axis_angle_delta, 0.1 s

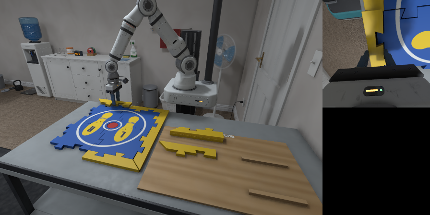R 300 -396 39, -1 0 -100, 100 -1 -1, 43. Base. Camera 1198 147 502, -86 -24 -45, -27 96 0

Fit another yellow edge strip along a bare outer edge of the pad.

position: 0.4 0.0 -0.1; gripper: 3.3
base: 0.0 0.0 0.0
